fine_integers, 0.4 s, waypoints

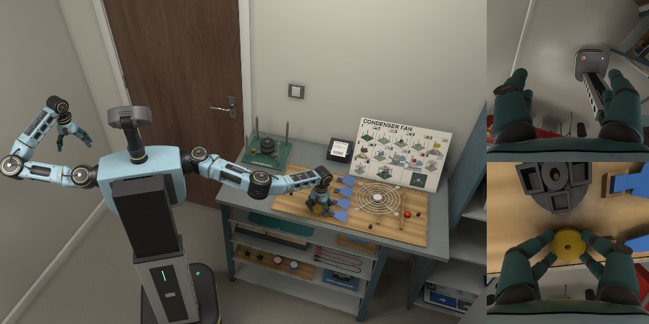R -32 -750 27, 0 0 -100, -61 -79 0, 35, tips 19 -26 131, 19 26 131, -19 26 131, -19 -25 131. L 338 321 314, 0 0 -100, 0 -100 0, 112, tips 19 66 131, 19 -66 131, -19 -66 131, -19 66 131. Base. Camera -1145 -245 1457, 72 -10 -69, -18 -98 -4
-3186,-74984,2687,29724,-10153,-31,3547,1895,-2597,13053,1857,2570,13058,-1857,2567,13093,-1857,-2459,13081,33811,32109,31392,-31404,4,14,11170,1857,6607,13106,1857,-6607,13105,-1857,-6608,13105,-1857,6608,13105,0,0,0

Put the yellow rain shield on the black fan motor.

-3194,-74995,3175,29728,-10151,-26,1832,1895,-197,12153,1857,-1130,11358,-1857,-1233,11293,-1857,1141,11281,33825,32104,31393,-31410,3,33,11170,1857,6611,13104,1857,-6607,13105,-1857,-6607,13105,-1857,6614,13101,12,-3,-1
